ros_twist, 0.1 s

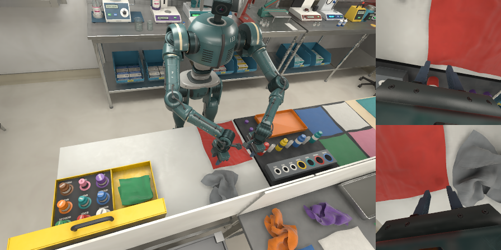R 545 -96 53, -1 0 -100, 100 -1 -1, 40. L 546 118 53, -1 8 -100, -100 3 1, 40. Base. Camera 950 -508 961, -57 28 -77, 30 94 13

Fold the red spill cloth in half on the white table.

right_twist: {linear: {x: 0.000, y: 0.000, z: -0.030}, angular: {x: 0.00, y: 0.00, z: 0.00}}
right_gripper: {position: 0.040}
left_twist: {linear: {x: 0.000, y: 0.000, z: -0.021}, angular: {x: 0.00, y: 0.00, z: 0.00}}
left_gripper: {position: 0.040}
cmd_vel: {linear: {x: 0.000, y: 0.000}, angular: {z: 0.00}}
